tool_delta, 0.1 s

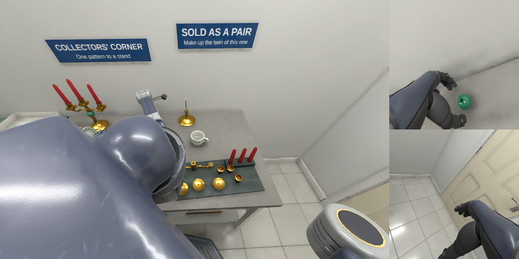R 494 471 -151, 0 100 0, 82 0 57, 96, tips 15 -12 123, 21 106 124, 4 106 125, -13 107 122, -28 104 102. L -276 601 716, 0 100 0, 33 0 -94, 65, tips 15 -7 124, 24 -86 125, 7 -87 125, -10 -40 66, -21 -39 60. Base. Head 55 46. Camera 664, 0 72 69, 100 0 0

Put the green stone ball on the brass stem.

R500500500500500500500 L500500503t500500500i500500500m500500500r500500500l500500500 B500500500
